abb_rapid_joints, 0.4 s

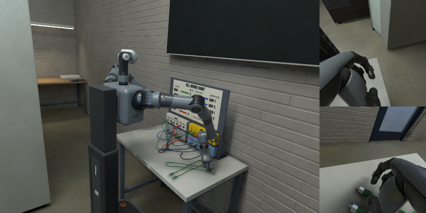R joints 71 78 -120 81 -97 61 -5, 409 -523 33, 27 -13 -95, -81 -57 -15, 13, tips 17 26 108, 26 67 109, 6 44 75, -13 41 67. L joints 105 71 -126 98 -74 84 43, 452 330 223, 28 39 -88, 96 -4 29, 8, tips 17 -29 108, 25 -64 109, 6 -44 75, -13 -41 66. Torso joints 746. Base. Camera -748 -1085 807, 71 65 -27, 69 -72 6
T_ROB_R: MoveAbsJ [71.1,77.8,-120.2,81.0,-96.7,61.4,-5.0], vmax, fine, tool0;
T_ROB_R: g_MoveTo 12.9;
T_ROB_R: Set_thumb [17.1,26.0,108.1];
T_ROB_R: Set_index [25.8,66.8,109.3];
T_ROB_R: Set_middle [5.6,43.9,74.8];
T_ROB_R: Set_ring [-13.1,40.5,67.0];
T_ROB_L: MoveAbsJ [104.6,71.1,-125.6,98.4,-73.9,83.6,43.2], vmax, fine, tool0;
T_ROB_L: g_MoveTo 8.5;
T_ROB_L: Set_thumb [17.1,-28.6,107.6];
T_ROB_L: Set_index [25.5,-63.5,108.8];
T_ROB_L: Set_middle [5.6,-43.7,75.0];
T_ROB_L: Set_ring [-13.1,-40.6,66.3];
Set_torso [745.9];
Set_base [0.0,0.0,0.0];

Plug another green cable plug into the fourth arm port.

T_ROB_R: MoveAbsJ [66.7,75.3,-119.3,76.8,-95.7,55.9,-5.5], vmax, fine, tool0;
T_ROB_R: g_MoveTo 12.5;
T_ROB_R: Set_thumb [17.1,25.8,108.1];
T_ROB_R: Set_index [25.5,66.9,109.2];
T_ROB_R: Set_middle [5.6,43.9,74.9];
T_ROB_R: Set_ring [-13.3,40.5,67.1];
T_ROB_L: MoveAbsJ [104.6,71.1,-125.6,98.5,-73.9,83.6,43.3], vmax, fine, tool0;
T_ROB_L: g_MoveTo 8.3;
T_ROB_L: Set_thumb [16.4,-29.0,107.4];
T_ROB_L: Set_index [25.4,-63.4,108.8];
T_ROB_L: Set_middle [5.6,-43.8,75.1];
T_ROB_L: Set_ring [-13.3,-40.6,66.4];
